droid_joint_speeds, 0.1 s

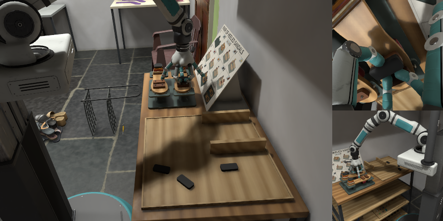R joints -25 58 84 -1 38 126, 604 255 890, 0 -1 -100, -18 -98 1, 26, tips 0 -22 133, 101 -33 139, 12 17 132, -12 16 132, -93 -30 143. Torso joints 815. Base. Camera 297 -762 1442, 17 81 -56, 97 -24 -4

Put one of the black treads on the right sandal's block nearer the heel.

[0.00, 0.00, 0.00, 0.00, 0.00, 0.00, 0.84, 0.000, -0.016, 0.005, 0.000, 0.000, 0.000, 0.000, 0.015, 0.005, 0.000, 0.015, 0.005, 0.000, 0.000, 0.000, 0.000, 0.000, 0.000, 0.00]
